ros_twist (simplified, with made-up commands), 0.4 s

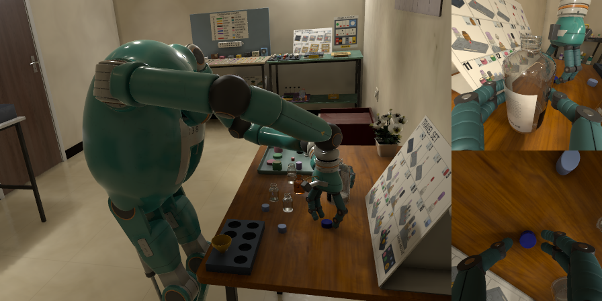R 550 -118 27, 0 0 -100, -77 64 0, 45, tips 0 -31 146, 12 31 147, -12 31 147. L 570 41 60, 45 -86 -23, -89 -47 0, 58, tips 0 39 145, 12 -37 147, -12 -37 147. Base. Camera 627 -1092 587, -32 88 -34, 95 31 -8

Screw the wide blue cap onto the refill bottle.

right_twist: {linear: {x: 0.002, y: 0.000, z: -0.018}, angular: {x: 0.00, y: 0.00, z: 0.00}}
right_gripper: {position: 0.040}
right_thumb: {thumb_x: 0.000, thumb_y: 0.011, thumb_z: -0.001}
right_index: {index_x: 0.000, index_y: -0.010, index_z: -0.001}
right_middle: {middle_x: 0.000, middle_y: -0.012, middle_z: -0.001}
left_twist: {linear: {x: 0.000, y: 0.000, z: 0.000}, angular: {x: 0.00, y: 0.00, z: 0.00}}
left_gripper: {position: 0.044}
left_thumb: {thumb_x: 0.000, thumb_y: 0.000, thumb_z: 0.000}
left_index: {index_x: 0.000, index_y: 0.000, index_z: 0.000}
left_middle: {middle_x: 0.000, middle_y: 0.000, middle_z: 0.000}
cmd_vel: {linear: {x: 0.000, y: 0.000}, angular: {z: 0.000}}
